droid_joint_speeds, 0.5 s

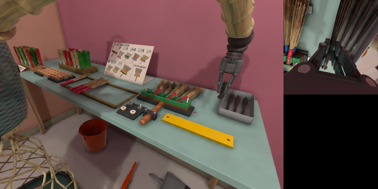R joints 124 37 15 67 -38 -62 -12, 872 -570 101, -1 0 -100, 16 -99 -1, 16. Torso joints 618. Base. Camera 175 -690 355, 65 62 -45, 70 -72 2

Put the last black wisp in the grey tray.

[-0.28, 0.02, 0.07, -0.39, 0.09, -0.07, -0.15, 0.88, -0.002, 0.000, 0.000, 0.000]
